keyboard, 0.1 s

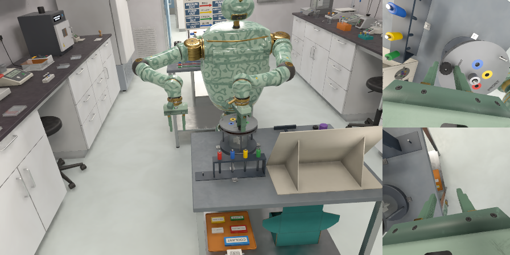R -110 676 1201, 1 98 -20, -100 0 -4, 50. L 186 663 1159, 0 100 1, -23 -1 97, 38. Base. Camera 821, -3 49 87, 100 7 0

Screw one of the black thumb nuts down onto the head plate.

L> x38
